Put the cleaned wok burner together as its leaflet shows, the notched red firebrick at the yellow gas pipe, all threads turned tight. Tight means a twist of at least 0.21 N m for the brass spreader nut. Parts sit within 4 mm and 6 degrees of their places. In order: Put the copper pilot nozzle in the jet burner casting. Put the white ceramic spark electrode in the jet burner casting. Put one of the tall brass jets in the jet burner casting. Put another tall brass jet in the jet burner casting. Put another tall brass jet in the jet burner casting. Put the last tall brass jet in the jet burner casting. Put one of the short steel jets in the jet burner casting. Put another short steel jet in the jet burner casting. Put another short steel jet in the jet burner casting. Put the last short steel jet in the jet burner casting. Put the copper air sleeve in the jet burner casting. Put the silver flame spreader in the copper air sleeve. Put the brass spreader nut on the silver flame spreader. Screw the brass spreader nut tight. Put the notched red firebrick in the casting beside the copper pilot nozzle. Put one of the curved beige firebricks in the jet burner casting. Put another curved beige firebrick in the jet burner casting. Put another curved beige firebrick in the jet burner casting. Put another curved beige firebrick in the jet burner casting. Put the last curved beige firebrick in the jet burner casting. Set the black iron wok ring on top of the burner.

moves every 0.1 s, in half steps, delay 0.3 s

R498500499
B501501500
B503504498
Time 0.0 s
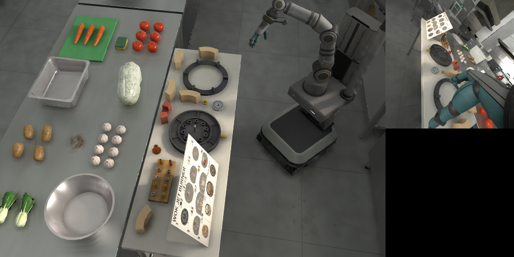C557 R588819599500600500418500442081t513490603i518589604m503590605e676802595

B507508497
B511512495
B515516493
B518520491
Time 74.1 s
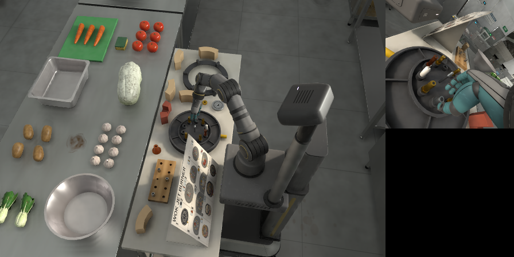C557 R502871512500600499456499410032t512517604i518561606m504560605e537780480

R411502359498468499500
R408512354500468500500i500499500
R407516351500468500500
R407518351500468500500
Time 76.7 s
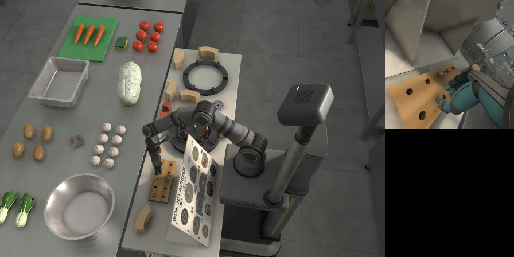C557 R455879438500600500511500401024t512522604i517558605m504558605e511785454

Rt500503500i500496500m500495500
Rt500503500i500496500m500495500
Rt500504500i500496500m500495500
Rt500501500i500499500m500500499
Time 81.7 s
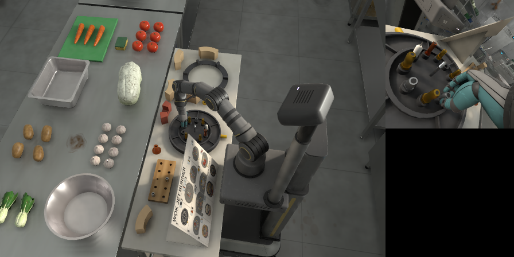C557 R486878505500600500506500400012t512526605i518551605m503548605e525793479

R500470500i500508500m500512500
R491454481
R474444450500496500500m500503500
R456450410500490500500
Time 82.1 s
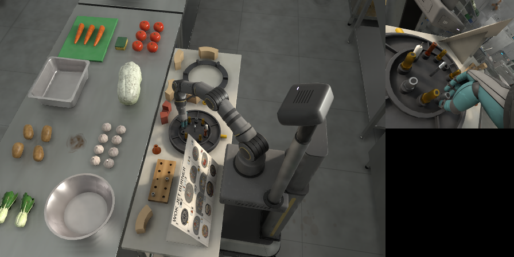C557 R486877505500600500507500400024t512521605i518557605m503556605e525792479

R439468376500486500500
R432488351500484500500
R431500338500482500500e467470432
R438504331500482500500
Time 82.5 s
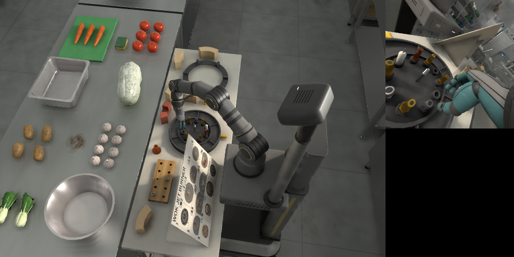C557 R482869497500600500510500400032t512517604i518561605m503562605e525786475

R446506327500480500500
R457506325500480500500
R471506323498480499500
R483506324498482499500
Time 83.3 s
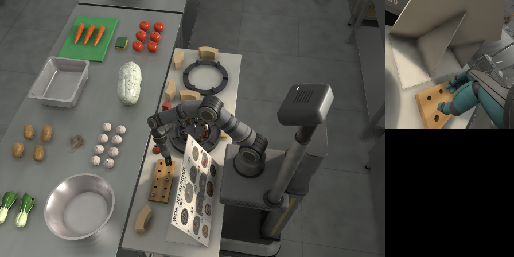C557 R466870444501600500529500404032t512517604i518562605m503562605e517777455

R500526468
R499516487
hold
R500504500
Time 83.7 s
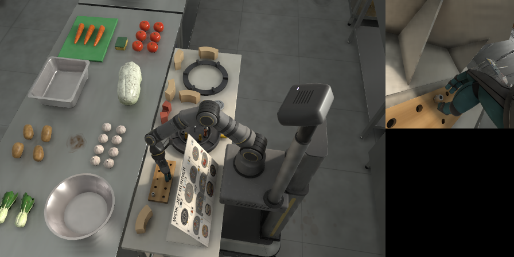C557 R466874426500600500536500407032t512517604i518562605m503562605e515777449

hold
hold
hold
hold
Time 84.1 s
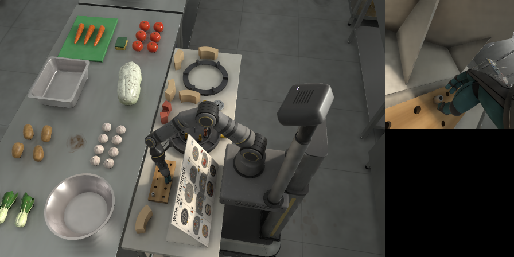C557 R466875425500600500536500407032t512517604i518562605m503562605e514778448

hold
R502512501t501506500i500495500m500495500
R502526501
R500532503i500495500m500495500e486518495
R500528503t500505500i500495500m500495500
R502518501i500495500m500495500
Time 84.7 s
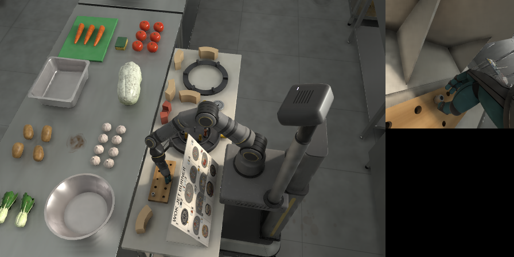C557 R466876425500600500536500407027t512520605i518559605m503559605e514779448

Rt500504500i500495500m500495500
Rt500504500i500494500m500495500
Rt500505500i500494500m500495500
Rt500499500i500499500m500495500
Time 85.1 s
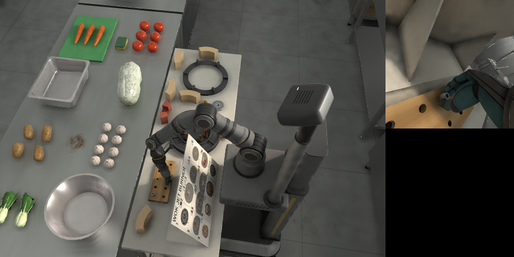C557 R466881426500600500536500407016t513525605i518553605m503553605e512781448

R499500502t500502500i499498500m500499500
Rt500506498i499495498m500499499
Rt501509498i499494498
R499496502t500507498i500495498
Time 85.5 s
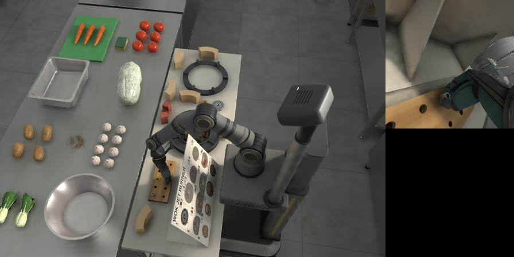C557 R466881426500600500536500407011t513525605i518550606m503548606e512781448

R500490500
R500478500
R499464504
R497444525500510500500t501506498
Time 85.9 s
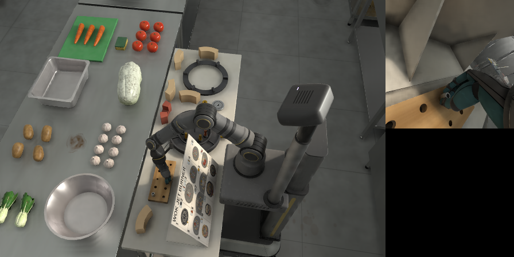C557 R466880426500600500536500407010t512527605i518550606m503549605e512781448

R493432554501522498500
R495442597501540498500
R497464633500556500500t501507498
R508482655500566500500m500498499
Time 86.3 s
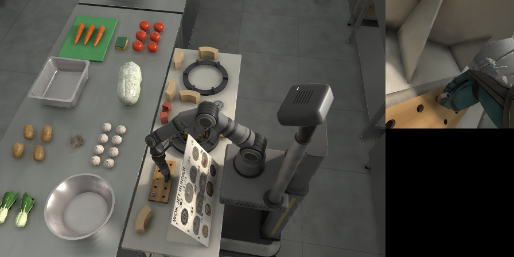C557 R466875427500600500533500406010t512527605i518550606m503549605e513779448

R521492664500572500500i499495498
R535494665500572500500
R549496662500572500500i499494498
R561496659500572500500
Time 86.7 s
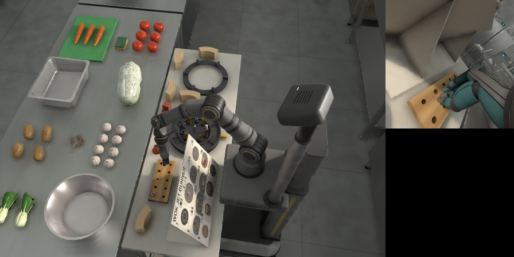C557 R466869447500600500505500400010t512527604i518550606m503549605e520774454

R568496653500570500500
R569498645500568500500t502508498e542490534
R566500632500562500500
R550512599501546498500
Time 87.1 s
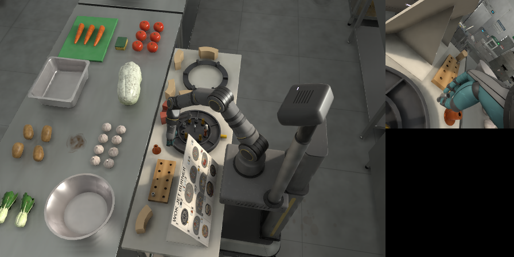C557 R473868473500600500465500406010t512527604i517550605m503549605e527772463

R534524566501530498500
R517526534
R507520515
R502510504502502501500
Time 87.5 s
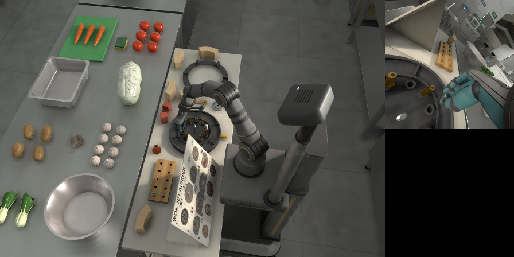C557 R483869493500600500438500422010t513527604i517550606m503549605e533771468

hold
hold
hold
R498506499
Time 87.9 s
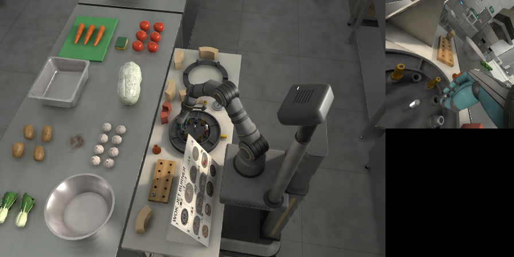C557 R485872496500600500434500425010t513527604i517550606m503549605e533773470

R497510498t500507498
R497516498
R498518499
R500520500
R500520500
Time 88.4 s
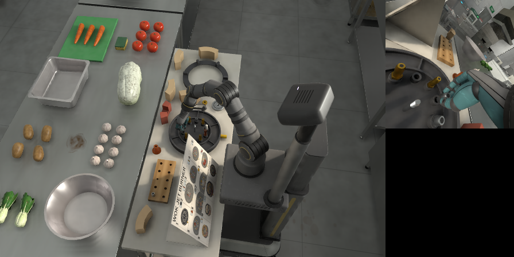C557 R484873495500600500434500425010t513527604i517550606m503549605e533773471

R500518500
R500516500
R500512500
hold
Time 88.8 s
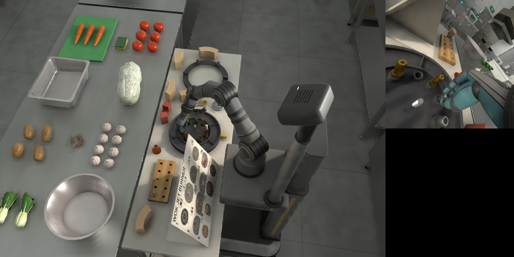C557 R484876495500600500434500425010t512527604i517550606m503549605e533775472

hold
hold
R500502500498500499500t500504499i500497499m500499500
Rt500501500i500500501m500500501
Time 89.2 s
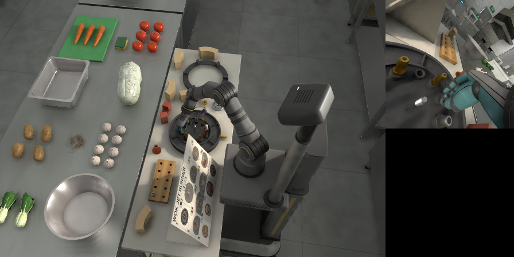C557 R484878495500600500434500425010t512527604i517550605m503549605e532776473

Rt500499500i500501500m500501500
R500502500500498500500t500498500i500502500m500502500
R500498500t500498500i500502499m500503499
R500492500t500497500i500503500m500503500
R500478500500502500500t500492500i500509500m500509500
R495466497i500509500m500509500
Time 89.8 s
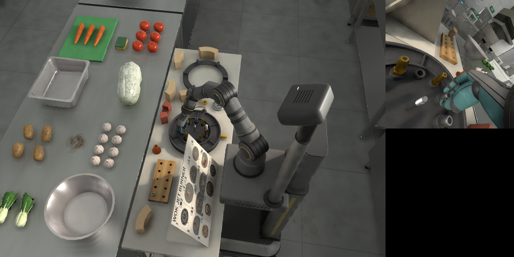C557 R484878495500600500435500424013t512525605i518552606m503550605e532776473

R479450478500498500500t501495500m500508500
R460442452500492500500
R433454421500484500500
R413474394500480500500t500499500
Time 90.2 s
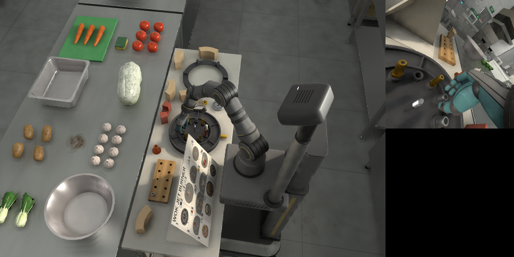C557 R484875495500600500434500425029t512518605i518560606m503559605e533774472

R401492376500476500500
R399500369500474500500m501500500
R402502365500474500500
R406502360500474500500
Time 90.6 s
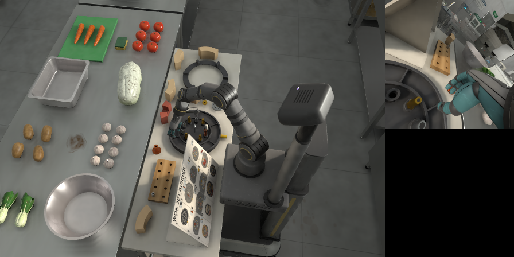C557 R474868483500600500441500420032t513517605i518561606m503562605e531771466

R414504355499474502500
R419504352499472502500
R432506347499472502500e453524445
R447504343499472502500
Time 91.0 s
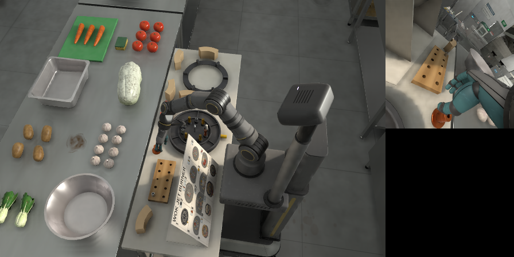C557 R456868458501600500454501411032t513517605i518562606m504562605e522774458

R472504338500472500500
R495506337500472500500
R512506344500474500500
R520510357499476502500
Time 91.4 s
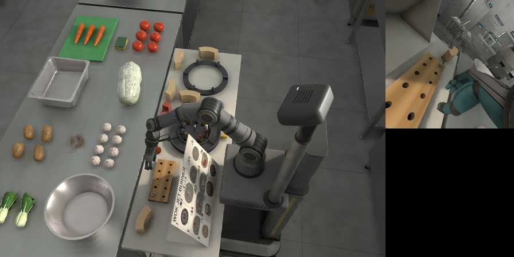C557 R447869434500600500469500405032t513517605i518562606m504562605e515777449

R519518393499482502500
R514526429
R508526464500494500500
R503520485
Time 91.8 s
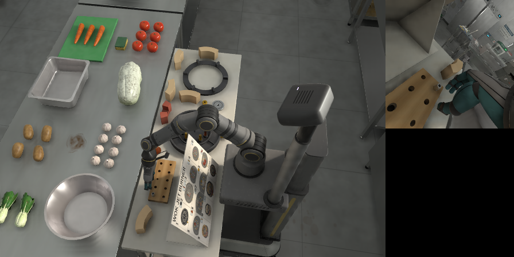C557 R449871410500600500482500402032t513517605i518562606m504562605e513777442

hold
hold
hold
hold
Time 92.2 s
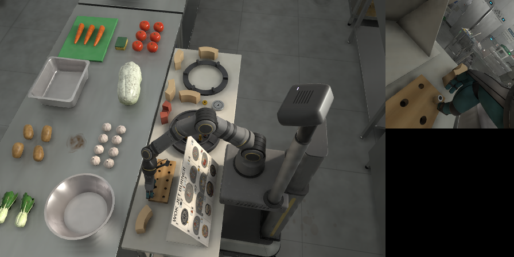C557 R450875406500600500484500401032t513517605i518562606m504562605e512779440

R502518501t500505500i500494500m500495500
R503534500
R503540500t500505500i500494500m500495500
R502534501t500505500i500494500m500495500
Rt500504500i500494500m500495500
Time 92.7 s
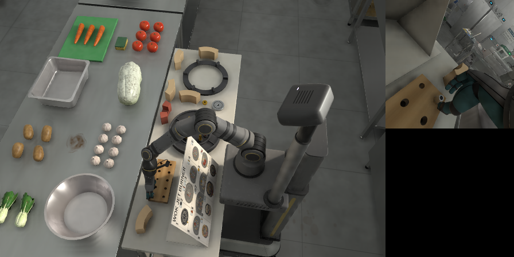C557 R450877406500600500484500401025t513520605i518557606m504558605e511780440

Rt500504500i500494500m500495500
Rt500504500i500494500m500495500
R500500500t500505500i500495500m500495500
Rt500499500i500499499m500495500
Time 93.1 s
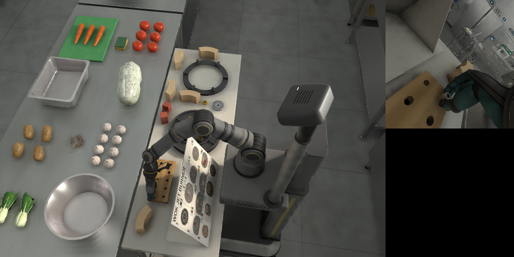C557 R450881406500600500484500401016t513524605i518551606m504553605e509782441

Rm500495500
Rt500506498i500494498m500500499
Rt501511497i500493498m500500499
R500496503t500509498i500494499m500501499
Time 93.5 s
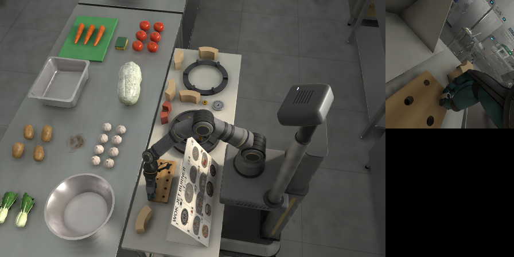C557 R450881406500600500484500401012t513525605i518549606m504548606e509783441

R500490503m500499500
R499478502
R498464506t501507499i499494498m500498499
R493446524
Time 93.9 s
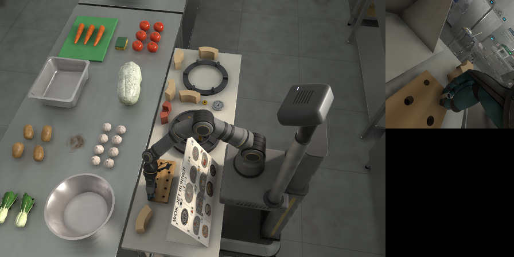C557 R450881406500600500484500401010t512526604i519548606m504549605e509783441

R486434551t502507498
R480442594i499494498e515484523
R480464628498502499500e508500537
R493484652
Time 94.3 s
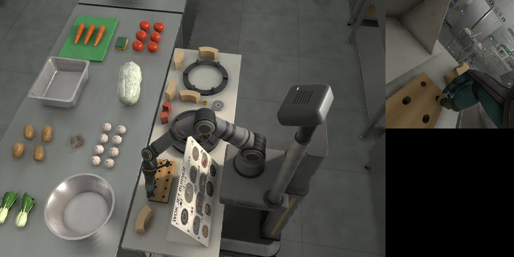C557 R449874409500600500484500401010t512526605i518548606m504549605e512779441

R512492660498502499500t502508498i499493498
R539494660500502500500
R563494653
R587496640500502500500
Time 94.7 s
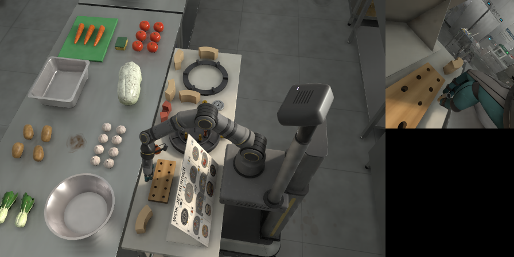C557 R447870427500600500484500401010t512526605i518548606m504549605e513779446

R605498628500504500500t502509498m500498499
R619498616
R630498607i499492497
R635496600
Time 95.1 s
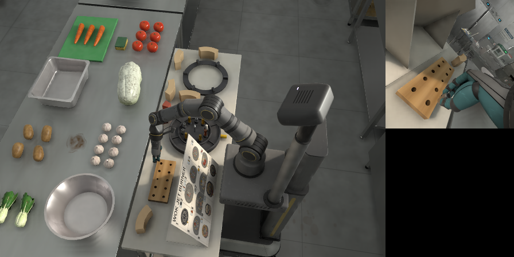C557 R457869451500600500482500402010t513526605i518548606m504549605e517777456

R635496596e555470519
R631498593501502498500
R619502582
R591514562
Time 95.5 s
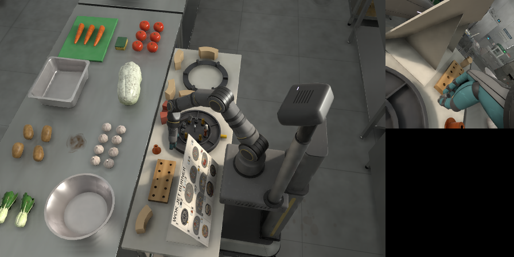C557 R480869470499600500481500402009t513526605i517547606m504549605e530770462

R560524540
R531526522
R511520508
hold
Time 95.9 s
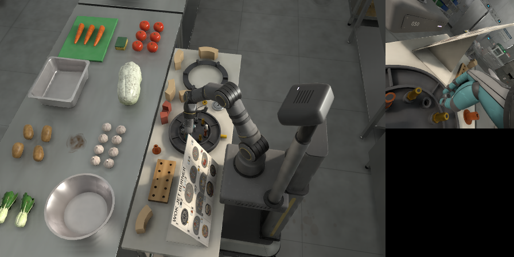C557 R496870481499600500480500402009t513526605i517547606m504549605e535768466

R500506500
hold
hold
hold
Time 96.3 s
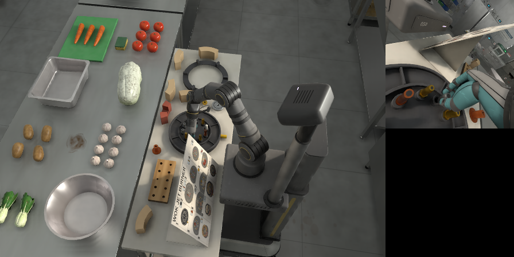C557 R498873482500600500480500402009t513526605i517547606m504549605e535770467

R503498500
R504498498
R504500498
R503502500
R501508498
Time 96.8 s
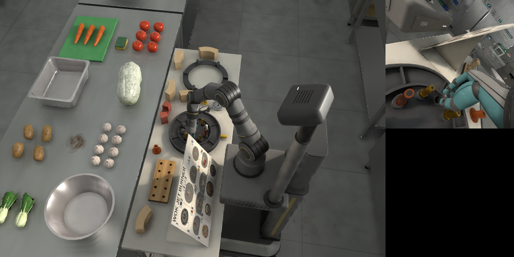C557 R498873482500600500480500402009t513526605i517547606m504549605e535769467

R500512500t501509498m500499500
R500518500
R499518502
R499520502
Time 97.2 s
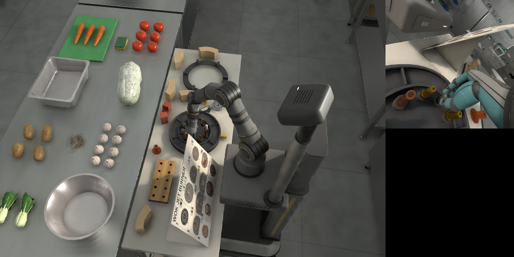C557 R499874482500600500480500402009t513526605i517547606m504549605e534770467

R497518500
hold
R499506502
hold
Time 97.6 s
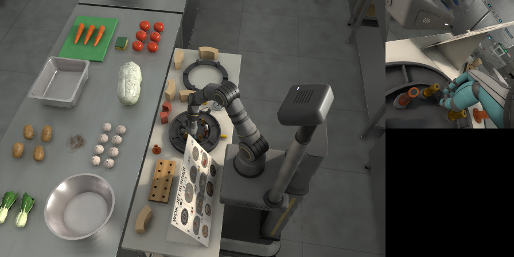C557 R498877482500600500480500402009t512526605i517547606m504549605e533771469

hold
hold
hold
Rt501506498i500494498m500499500
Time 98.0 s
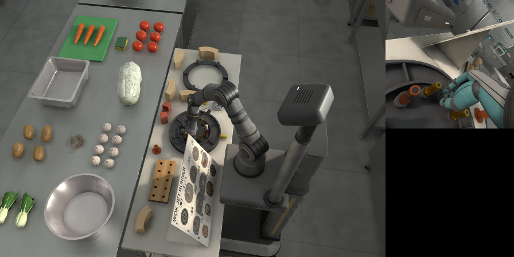C557 R498878482500600500480500402009t512526605i517547606m504549605e533772469

R500500500500502500500t500502500i500498500
Rt500499500i500501500m500501500
Rt500499500m500501500
R499496502t500498500i500502500m500502500
R499490502t500498500i500503500m500503500
R499476502t500495499i499507499m500506499
